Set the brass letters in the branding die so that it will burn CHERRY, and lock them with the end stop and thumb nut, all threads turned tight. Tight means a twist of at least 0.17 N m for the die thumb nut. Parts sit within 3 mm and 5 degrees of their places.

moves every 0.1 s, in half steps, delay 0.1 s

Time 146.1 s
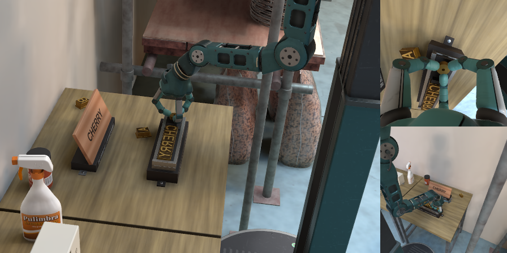C534 R503746627499600499595500469020t500482636i516509635m483510636e576669594

Rt500501500i499499500m501499500
R500500500500496500500t500499500i501500500m499500500
R500500500500492500500t500498500i501501500m498501500
R500500500502480500500t500497500i502501500m498501500
R500500500502466500500t500497500i502501500m498501500
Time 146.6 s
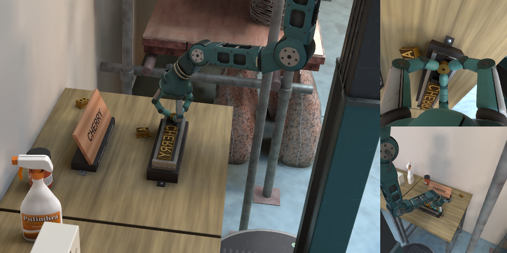C534 R503746626500600499597500474024t500480636i517510636m482510636e576669594

R500500500500444498500t500497500i503502500m498501500
R500498502500424500500i502501500
R500498502500408500500
R498500502500396500500t500499500m499501500
R498500502500388500500
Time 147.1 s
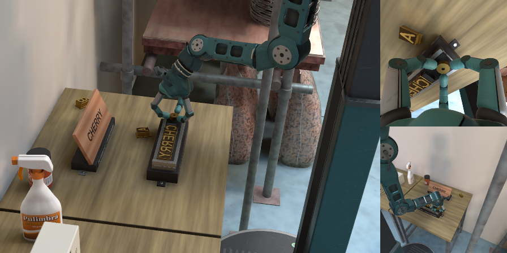C534 R503746626501600500593499537029t500477636i520512636m480511636e570669598

R498500502500386502500i501500500
R498500500500386500500
R500500500500386498500
R500500500500386498500
R500500500498386498500
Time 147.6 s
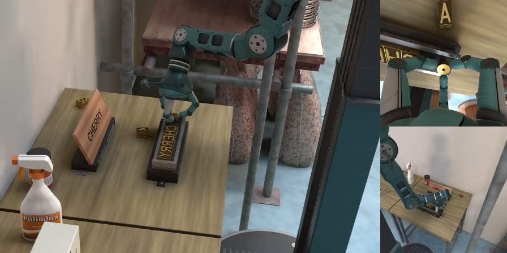C534 R503746626500600501514499599031t500476636i521512636m479512636e555666608

R500500500498388498500
R500498500500388500500
R500498500500388500500
R498500498500386500500
R498500498500386500500
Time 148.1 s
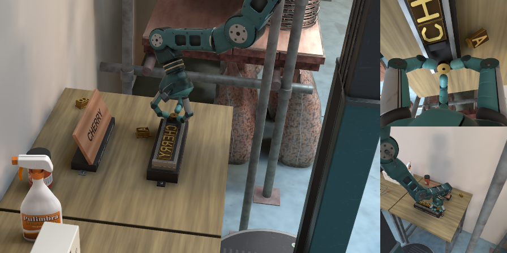C534 R503746627499600500422500562031t500476636i521512636m479512636e543662610

R498500500500386500500
R500500500500388498500
R500500498502386498500
R500500498502386500500
R502500500500388500500
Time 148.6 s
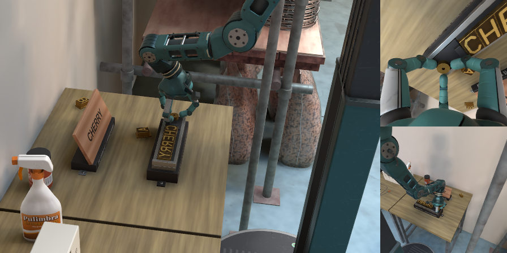C534 R502746626500600500407500463031t500476636i521512636m479512636e546664603

R502500500500388500500
R502500500500388500500
R502500498500390500500
R502500498500394500500
R500500500500412502500
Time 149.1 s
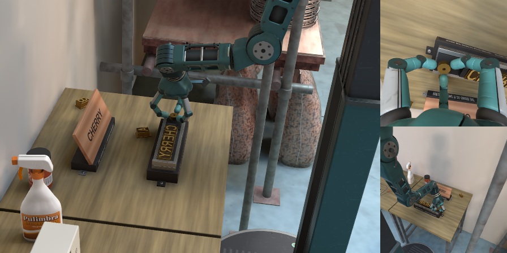C534 R503746626501600499484500401031t500476636i521512636m479512636e563668598

R500500502502440502500
R500500500502466502500
hold
hold
R500500500t500501500
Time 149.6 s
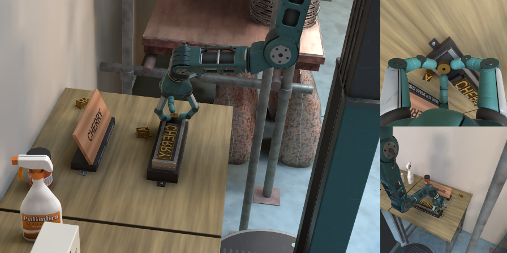C534 R503746627500600500523501403031t500476636i521512636m479512636e569669597

R500502500t500505500i496498500m504498500
R500502500498502500500
R500502500500504500500
R500500500500506500500t500503500i496498500m504498500
R500500500500518500500t500499500i499500500m501500500
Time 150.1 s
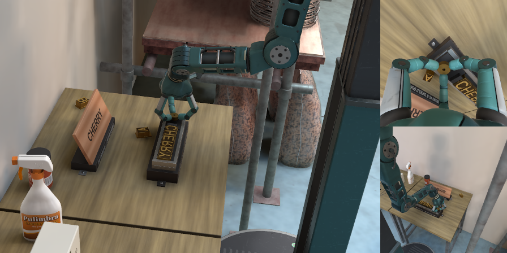C534 R503746626500600500520500402023t500481636i518510636m482510636e568669597

R500500500500536500500t500506496i490494494m510494494
R500502500500564498500t500513491i482489485m518489485
R500502500500590498500t500515489i481489483m520489483
R500500500500604500500t500514490i481489484
R500500500500610500500t500515490i480488483m520488483
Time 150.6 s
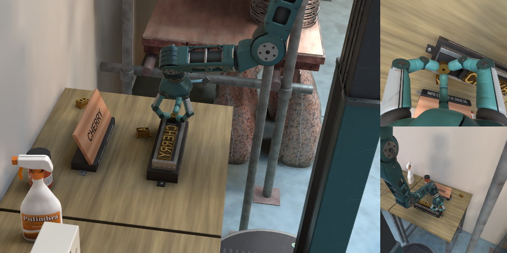C534 R503746626500600500458500409020t500481635i516509636m484509636e557667599

R500500500498614500500t500514490i481489484
R500500500498614500500t500513491m519489485
R500500500500614500500i482490485m518489485
R500500500500612500500
R500500500500612500500t500512492i483490486m517490486
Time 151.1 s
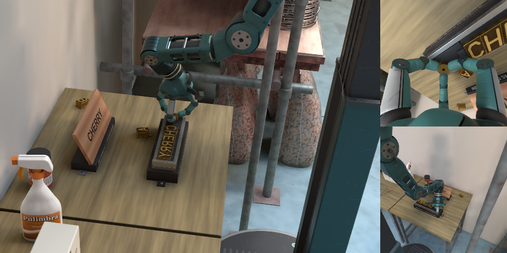C534 R503746626500600500400500491020t500481635i516509636m484509636e543663606

R500500500500612500500
R500500500500614500500
R500500500500614500500i484490487
R500500500500614502500
R500500500500612502500
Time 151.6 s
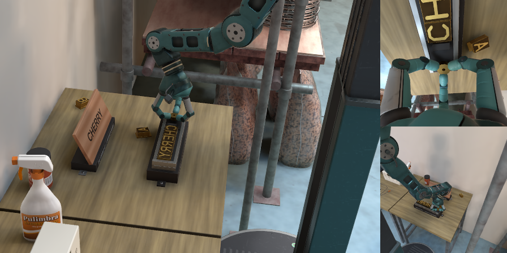C534 R503747626500600500442500582020t500481635i516509636m484509636e546663611

R500500500500612500500
R500500502500614500500
R500500502500614500500
R500500502500614500500
R500500502502612500500
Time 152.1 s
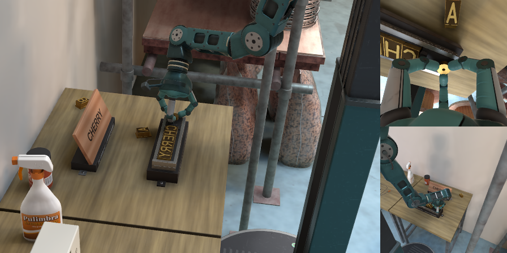C534 R503747626501600500542500591020t500481635i516509636m484509636e560667606

R500500502502612500500
R500500502502614500500t500511493i484490487m516490487
R500500502500610500500
R500500502502600502500
R502500500502588500500
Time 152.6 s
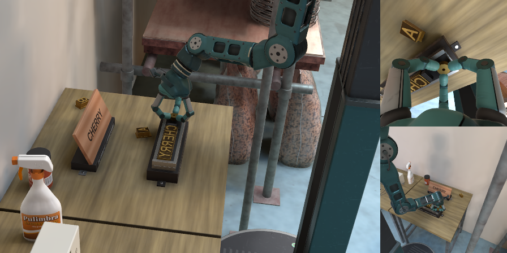C534 R503747626500600500599500514020t500481635i516509636m484509636e573669596

R500498500500574500500
R500498502500556500500
R500498502502534502500t500510494i486491489m514491489
R500498502502514500500t500508495i489493491m512492491
R500498502500504500500t500509494i487492490m513491489
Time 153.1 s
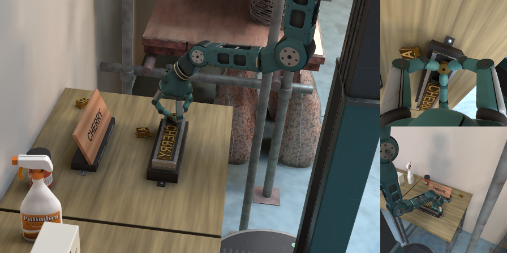C534 R503747626500600500596500471020t500481636i516509636m484509636e577669594

Rt500510493i486491488m515490488
Ri485490488m515490488
Rt500505496i492495494m508495494
R500498502500498498500t500500501i499500500m501500500
R500498502500496498500t500499500i501500500m499500500
R500498500500496500500t500498500i502501500m499501500
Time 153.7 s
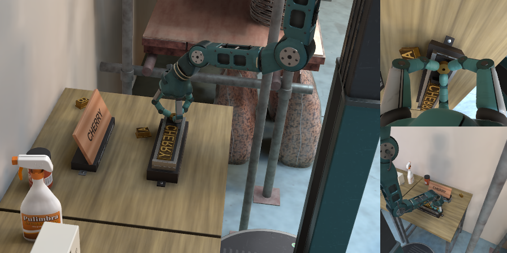C534 R503746626500600500596500471021t500481636i516509636m483510636e576669594

R500500500500488500500t500497499i502501499m498501499
R500500500500474500500i502501499m498501499
R502500500500454500500t500497500i503502500m497502500
R502500500500432500500i502501500m498501500
R500500500500416500500i502501501
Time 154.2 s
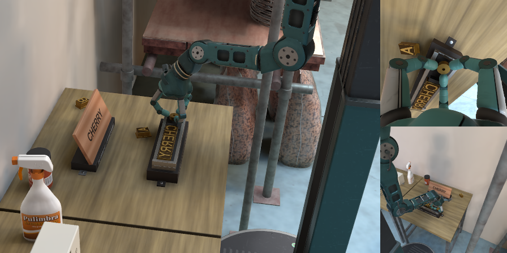C534 R503746626500600500600500496029t500477635i520511636m480512636e575669595

R498500500500400500500t500499501
R498500502500390500500
R498500502500384500500
R498500502500384498500
R500500502500384498500
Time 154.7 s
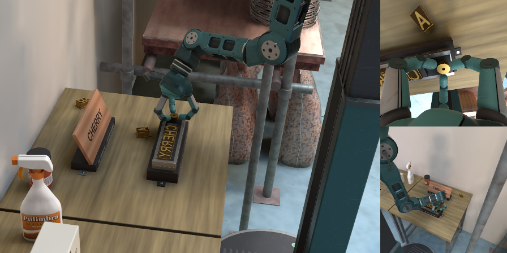C534 R503746626499600501560500580031t500476636i521512636m479512636e562668604

R500500500498384498500m500500501
R500500500498384498500
R500500500500386498500
R500500500500386500500
R500500498500386500500
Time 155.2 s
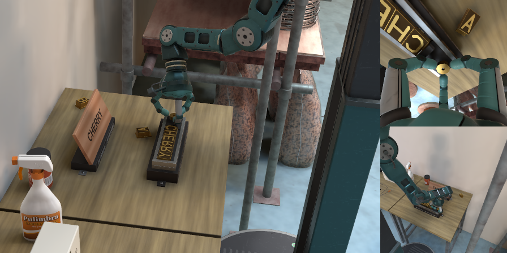C534 R503746627500600500460500592031t500476636i521512636m479512637e547663611

R500498498500384498500
R500498498500384498500
R498500500500386500500
R498500500500386500500
R500500500500384500500
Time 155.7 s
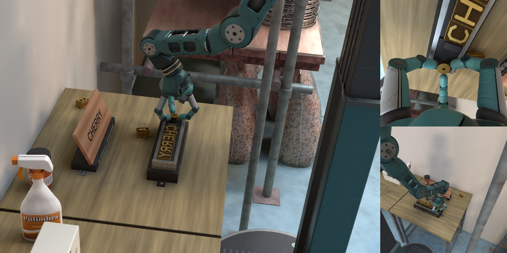C534 R502746627499600500401500510031t500476636i521512636m479512637e542662607

R502500498502384500500
R502500498502386500500
R502500498500386500500
R500500500500386500500
R500500500502386500500
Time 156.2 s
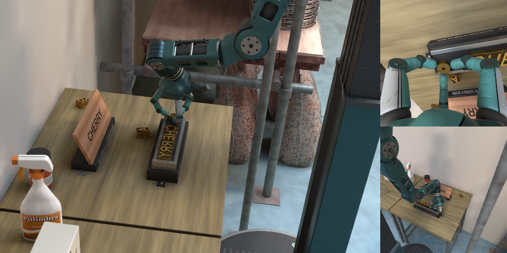C534 R503746626500600499443499418031t500476636i521512636m479512637e555667599

R502500500502390500500
R502500498500400500500
R502500500500426502500
R502500500500452502500
R500500500500476500500
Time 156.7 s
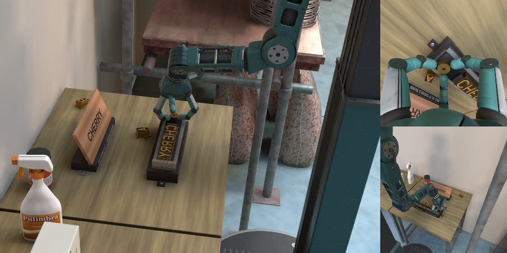C534 R503746627500600500524500403031t500476636i521512636m479512637e569669597

hold
hold
hold
R502502500500502500500t500503500i497498500m503498500
R502504500500504500500t500505500i496498500m505497500
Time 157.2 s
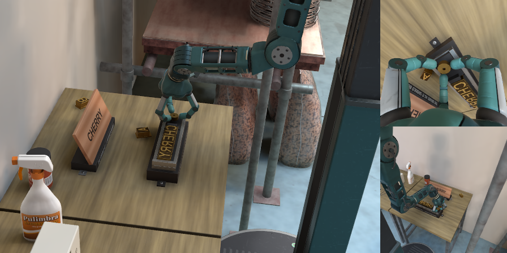C534 R503746627500600500530500405030t500476636i520512636m480512637e569669597

Ri496498500
R498500500500506500500t500504500i496497500m504497500
R500500500500518500500t500501498i496498498m504497497
R500500500500536500500t500507495i490494493m511493492
R500502500500566500500t500511492i484491487m517490486
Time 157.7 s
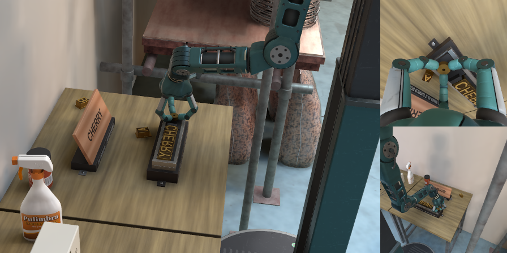C534 R503747626500600500516500401021t500480636i516509636m484509637e567669597

R498500500500590500500
R498500500500606500500
R498500500500612500500t500511493i484491487m518490486
R498498500500614500500t500512492i482490486m519489485
R498498500500616500500m519489484
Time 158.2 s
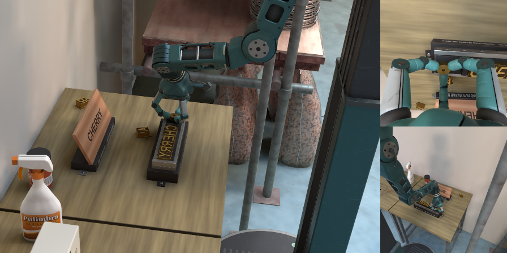C534 R503747626500600500429500429020t500481635i516509636m484509636e551666601

R498500502500616500500
R498500502500616500500i484491486m518489484
R498500502500616500500t500511492i484491487m517490485
R498500502500616500500t500510493i485491488m517490486
R500500502500618500500m516490487
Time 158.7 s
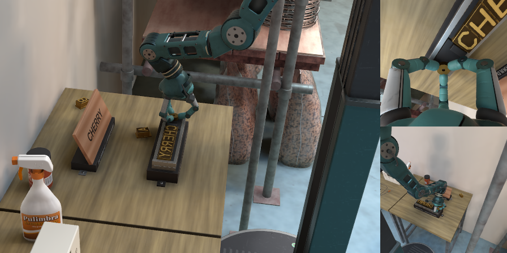C534 R503747626500600500404500527020t500481635i516509636m484509636e542662608

R500498502500616500500
R500498502500616500500
R500498502500616500500
R500498502500616502500
R500498502500618502500
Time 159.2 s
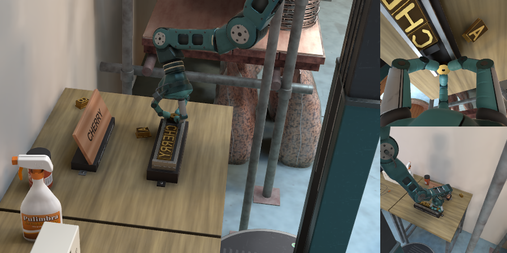C534 R503747626501600500476500597020t500481635i516509636m484509637e550664611

R502498502500618502500
R502500502500616502500
R502500500502616502500t500509494i486492489
R502498500502618502500
R502498500502616502500
